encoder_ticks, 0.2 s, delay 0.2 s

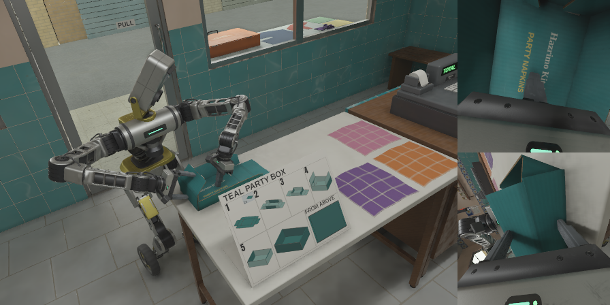R joints 115 50 -124 108 -17 31 16, 450 -59 913, 12 86 -49, -7 -49 -87, 92. L joints 102 34 -101 92 113 -71 -45, 469 73 857, -4 -34 -94, -99 14 -1, 0. Torso joints 268. Base. Camera 1429 -540 1732, -69 49 -54, 63 77 -10
3360,2620,641,3277,1852,2398,2232,92,3204,2436,905,3092,3338,1243,1540,0,268,0,0,2048

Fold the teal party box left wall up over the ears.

3454,2544,556,3267,1838,2402,2299,88,3201,2434,902,3089,3338,1242,1539,0,266,0,0,2048
